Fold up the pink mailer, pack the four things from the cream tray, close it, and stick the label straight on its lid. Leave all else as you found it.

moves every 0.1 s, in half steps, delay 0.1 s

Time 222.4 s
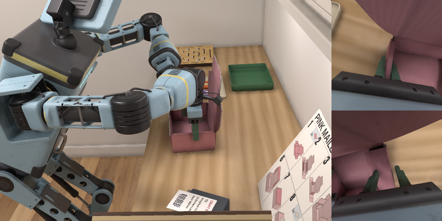C529 R515680517500600501502501400046e472616454 L522690569550586502499503400010e479613639

R516530501498500470497
R519532503499500466500
R521526502500502467484
R518522498500500467500
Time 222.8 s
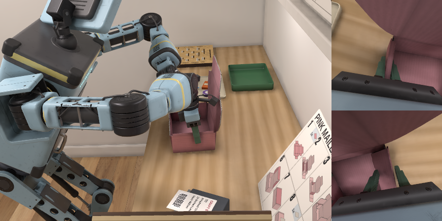C529 R517684518517598500502499400043e471617452 L522690569550587502499503400010e479613639

R517518492500500467495
R515520491501500469500
R518524488499500473490e497506493
R513522487495502482500e500504500 L501518506506500499500
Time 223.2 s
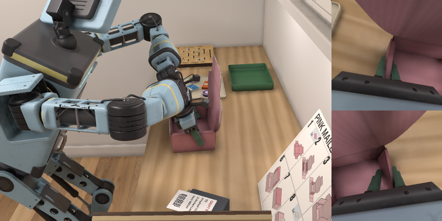C529 R520688517542591501502500400026e469618448 L522690569550586502499503400010e479613639

R510518488492502490495
R506516487489500495500
R506516487489500495496
R506516487
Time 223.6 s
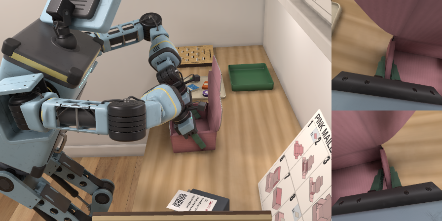C529 R522690516549587497502495400019e470618449 L522690569550586502498503400010e479613638

R504520486496502499494
R504524486
R504526486496502499492
hold
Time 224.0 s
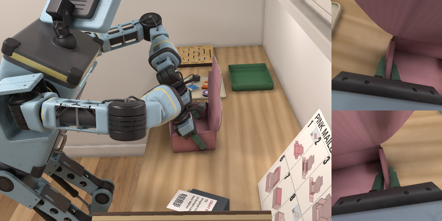C529 R522691515550587496501494400013e470619449 L522690569550586502498503400010e479613638

R504520491497500501494
R504518491496500499494
R504516491496502499494
hold
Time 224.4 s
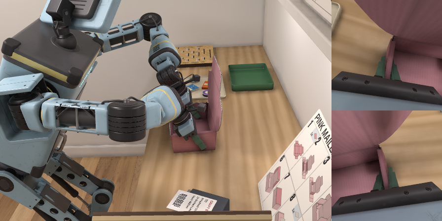C529 R522691515550587497502495400011e469619448 L522690569550586502498503400010e479613638

hold
R505516489491502499500
hold
hold
R504518491491502499507
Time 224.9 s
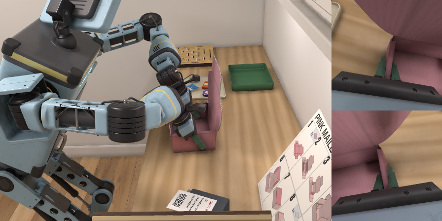C529 R522691515549587498502496400010e469619448 L522690569550586502498503400010e479613638

R504522491
R504526491
R506532492
R506538492
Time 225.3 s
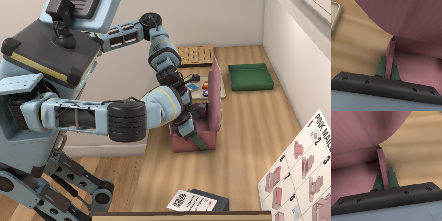C529 R522691515550587497502495400012e469619448 L522690569550586502498503400010e479613638

R506542492
R506544492
R506546492
hold
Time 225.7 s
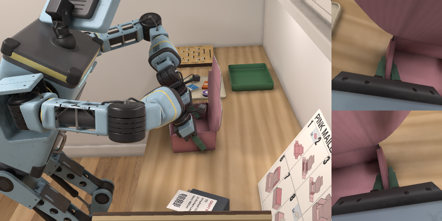C529 R522692515549587497502495400012e469620448 L522690569550586502498503400010e479613638

R506544492
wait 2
L498522503507496500507
L497526505510494499500
L495534504
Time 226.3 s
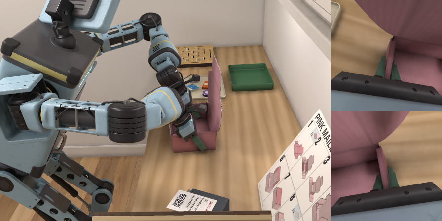C529 R522692515548587497502495400011e469620448 L522690569550586503499504400011e480613638

L496540502
L498544503
L498548503
hold
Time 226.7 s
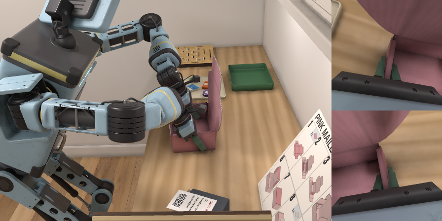C529 R522692515548587497503495400011e470620448 L521691569549587504500504400011e480614638

hold
hold
R506532492 L499534504
R506522492495502497514 L499522504508498496515
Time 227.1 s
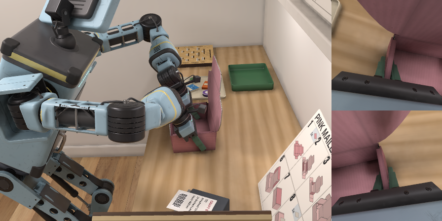C529 R522692515548587497502495400011e470620448 L521691569548588504500504400011e480614638

R506512494 L499512504506498494500
R506502494496502495504 L501502503506498492508
R507498497499502494500 L500498500503498492500
R506498499501502496505 L500498500502498494503
